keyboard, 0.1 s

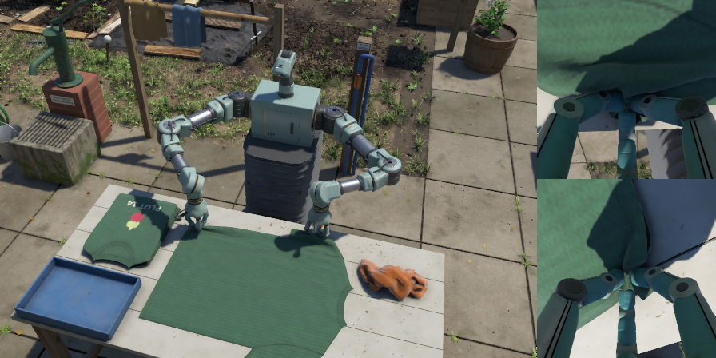R -276 1506 1341, 0 100 -1, -25 1 97, 8, tips 0 -10 147, 11 7 147, -11 7 147. L 207 1511 1307, 0 100 0, -98 0 -20, 2, tips 0 11 142, 8 -4 141, -7 -3 141. Base. Camera 1523, 0 68 73, 100 -1 0

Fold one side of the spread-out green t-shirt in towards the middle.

R> s1 x8 thumb 0 1 0 index 1 1 0 middle -1 0 0 L> z20
